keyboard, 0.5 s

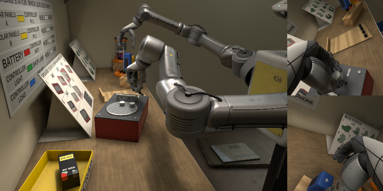R -105 176 1325, -1 100 -2, -95 0 32, 70, tips 12 8 134, 25 94 136, 7 94 135, -11 94 132. L -23 306 871, -1 100 6, 58 5 -81, 12, tips 16 -36 134, 26 -64 135, 7 -65 135, -11 -47 60. Base. Camera 1271, 1 36 93, 100 -2 0

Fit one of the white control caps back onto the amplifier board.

L> f19 w1 x12
